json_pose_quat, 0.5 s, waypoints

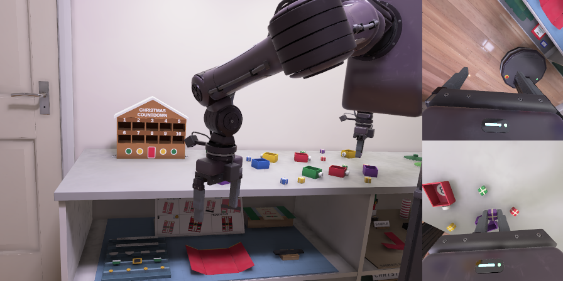R 255 -525 77, 0 0 -100, 13 -99 0, 20. L 270 387 72, 0 0 -100, 0 -100 0, 110. Base. Camera -180 930 372, 65 -73 -20, -74 -67 6
{"right": {"position": [0.255, -0.525, 0.077], "rotation": [0.001, 0.998, 0.064, 0.001], "gripper": 0.020}, "left": {"position": [0.270, 0.387, 0.072], "rotation": [0.000, 1.000, 0.000, -0.001], "gripper": 0.110}, "base": [0.000, 0.000, 0.000]}

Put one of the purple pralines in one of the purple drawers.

{"right": {"position": [0.198, -0.510, 0.071], "rotation": [-0.004, 0.977, 0.214, 0.000], "gripper": 0.017}, "left": {"rotation": [0.000, 1.000, 0.000, -0.002]}}
